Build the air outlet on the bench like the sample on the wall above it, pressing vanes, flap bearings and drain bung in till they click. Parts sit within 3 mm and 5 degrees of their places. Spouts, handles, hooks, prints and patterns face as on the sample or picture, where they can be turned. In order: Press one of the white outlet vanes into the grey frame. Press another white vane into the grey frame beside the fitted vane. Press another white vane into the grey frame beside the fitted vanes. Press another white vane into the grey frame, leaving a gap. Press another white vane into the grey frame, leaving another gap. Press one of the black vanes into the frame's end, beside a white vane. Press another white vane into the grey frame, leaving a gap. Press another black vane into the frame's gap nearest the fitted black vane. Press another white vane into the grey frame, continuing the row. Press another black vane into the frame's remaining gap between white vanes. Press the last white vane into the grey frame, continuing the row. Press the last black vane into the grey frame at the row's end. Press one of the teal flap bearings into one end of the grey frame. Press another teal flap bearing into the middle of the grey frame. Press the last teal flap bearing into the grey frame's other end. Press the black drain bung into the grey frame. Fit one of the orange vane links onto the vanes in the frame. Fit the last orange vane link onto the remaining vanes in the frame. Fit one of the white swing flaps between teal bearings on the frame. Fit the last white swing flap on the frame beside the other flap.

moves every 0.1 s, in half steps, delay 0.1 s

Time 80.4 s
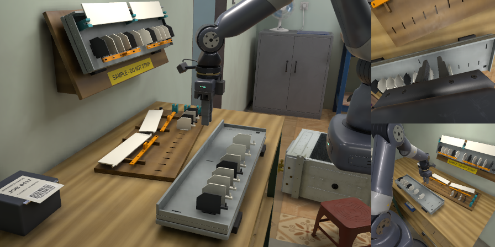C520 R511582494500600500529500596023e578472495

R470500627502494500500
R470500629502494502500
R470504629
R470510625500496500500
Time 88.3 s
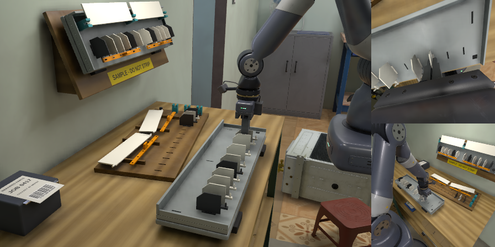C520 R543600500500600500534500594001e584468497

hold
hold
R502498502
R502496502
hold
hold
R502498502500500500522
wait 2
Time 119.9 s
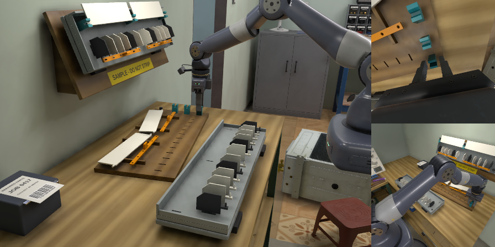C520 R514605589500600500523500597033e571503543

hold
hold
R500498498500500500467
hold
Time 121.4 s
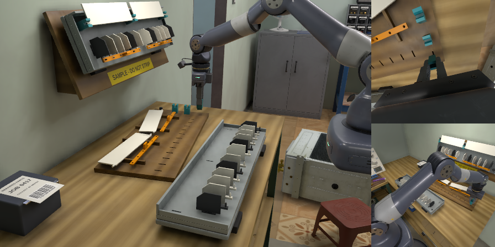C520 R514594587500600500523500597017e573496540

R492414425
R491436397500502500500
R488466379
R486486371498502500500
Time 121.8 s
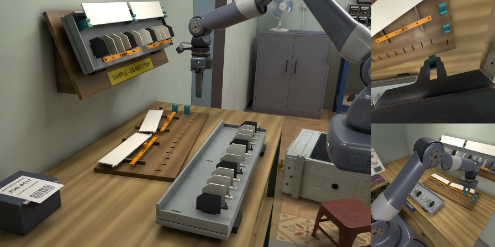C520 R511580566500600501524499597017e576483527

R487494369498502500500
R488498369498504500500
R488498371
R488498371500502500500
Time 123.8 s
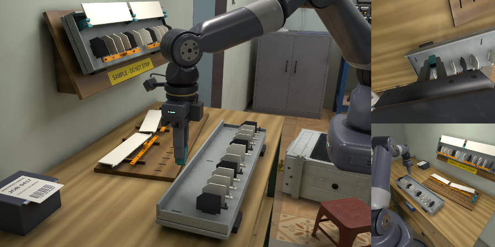C520 R495580426500600501533499594017e567491461

R492554414
R495562448
R499556480500500502500
R500530498
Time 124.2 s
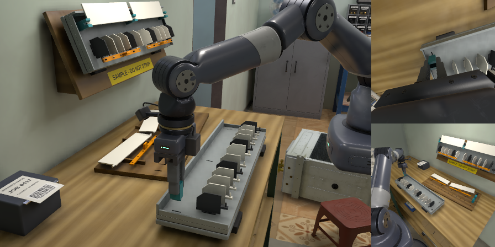C520 R493593409500600500534499594017e563508450

hold
R502498502
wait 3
R504498504
hold
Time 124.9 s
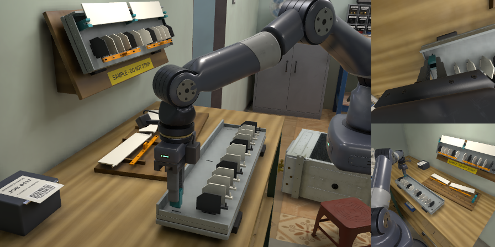C520 R493595409500600500534500594017e563509450

hold
hold
R502500500
R502504498
R502508498
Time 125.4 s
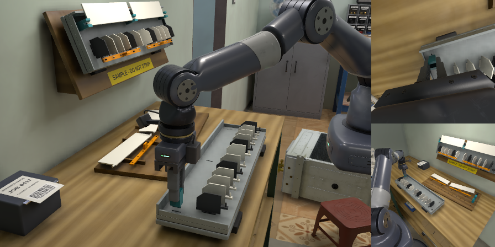C520 R493595410500600500534500594017e562509450

R502510500
R502510502498500500500
R502508502
R502508502
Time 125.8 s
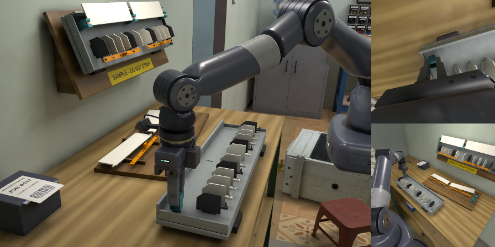C520 R493597409500600499534500594017e562510449

R502510502
R502510502
R502514502
R502520502
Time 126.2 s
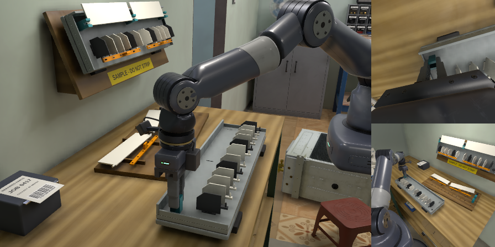C520 R493598409500600499534501594017e562511449

R502524502
R502530502
R502534502
R502538502
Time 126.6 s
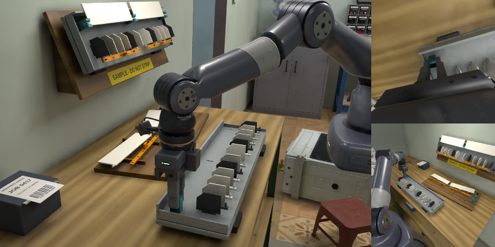C520 R493598409500600500534500594017e562511449

R502542502
R502548502
R498502500
R500502502
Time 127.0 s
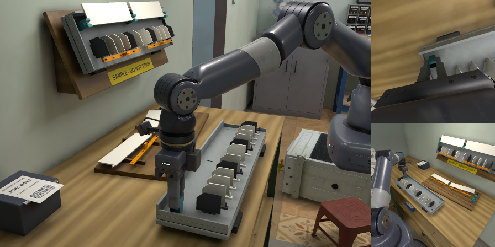C520 R493598409500600499534501594017e562511449

hold
hold
hold
hold
R502498502
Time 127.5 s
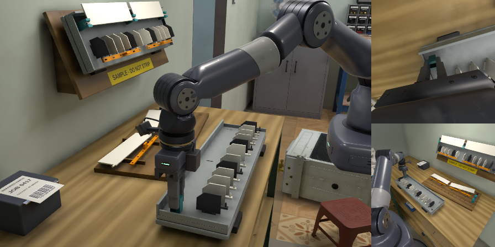C520 R493598409500600499534501594017e562511449

R502496502
hold
hold
R502496502500500500516
R502498502
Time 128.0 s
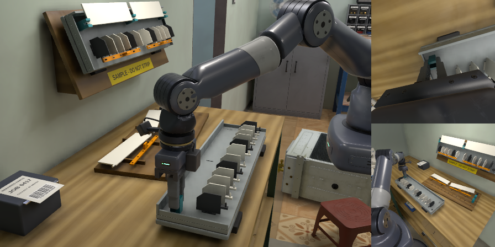C520 R493598409500600499534501594018e562510449

R502498502
R502494500
R502472500
R502448506
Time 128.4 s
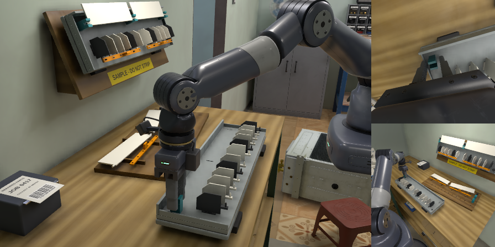C520 R493598409500600499534501594033e562510449

R505434530
R505438558
R505456592
R508478617
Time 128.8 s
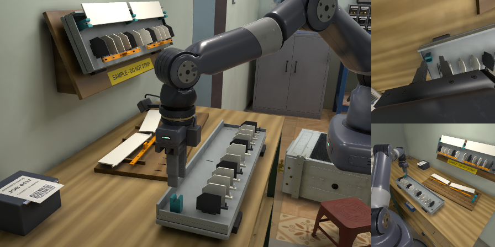C520 R493585418500600499534501594033e565497457

R510492627500498500500
R508496627502496500500
R508498627
R508500627500498500500
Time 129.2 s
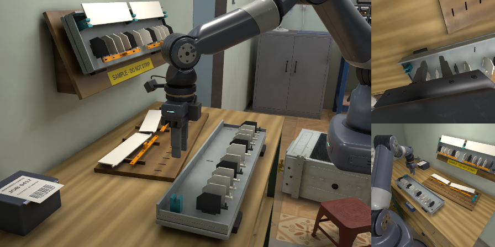C520 R495583445500600500532500595033e567486471

R508500625500498500500
R508498625500498500500
R508498627502496500500
R510500629
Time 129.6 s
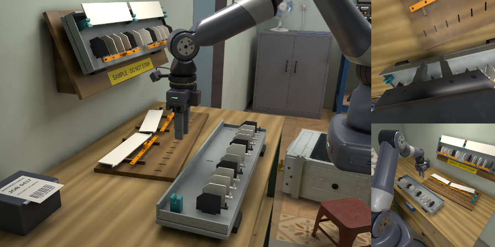C520 R496583472500600499531501595033e569481484

R510500627500498500500
R508498625500498500500
R508500629
R508500625502496500500
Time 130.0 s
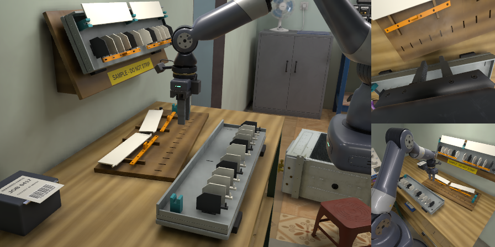C520 R497583500500600499529501596033e569480498

R508500625
R508500623500498500500
R508500625500498500500
R508500627500498500500
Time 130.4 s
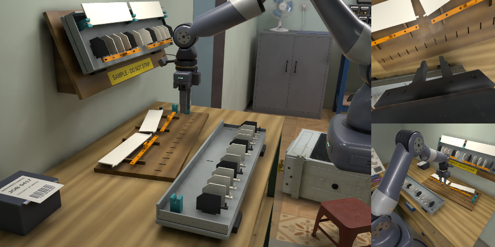C520 R498584524500600500527500596033e569482508

R508500627502496500500
R506498624
R506498624500498500500
R508502625500498500500
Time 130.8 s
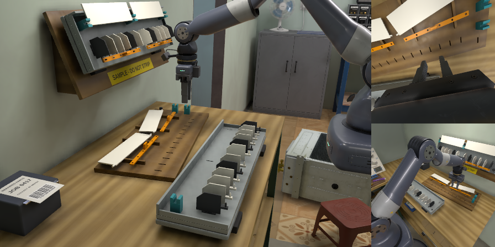C520 R500584552500600500525500597033e569487521

R508506625
R508512623502498500500
R507530606
R506548586
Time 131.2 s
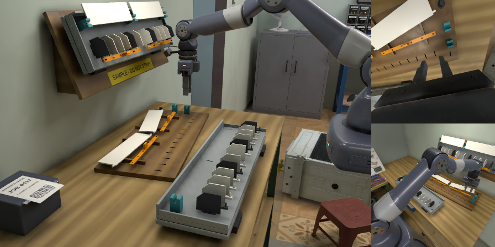C520 R501586582500600500523500597033e568503539

R503556552
R501550522
R500528504
hold
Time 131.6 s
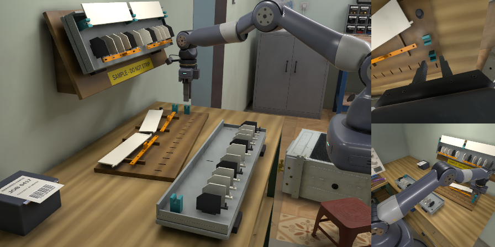C520 R502597592500600500523500597033e566513544

hold
hold
hold
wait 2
R500498496
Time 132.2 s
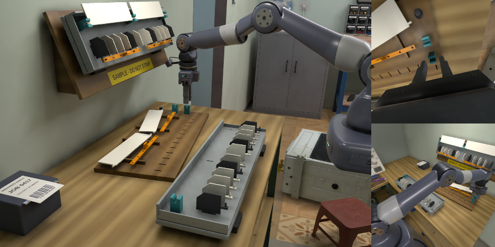C520 R502598592500600500523500597033e566513544

hold
R502498498
hold
hold
R502516498
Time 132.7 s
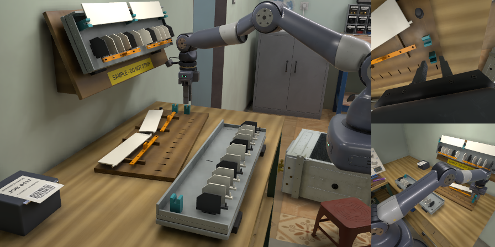C520 R502598592500600500523500597033e566513543

R502532498
R502536498
R502528500
R502516500
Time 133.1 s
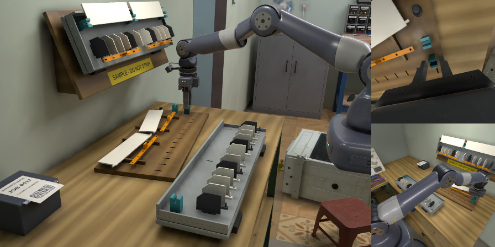C520 R502604592500600500523500597033e565515544

hold
hold
R502498498500500500467
hold
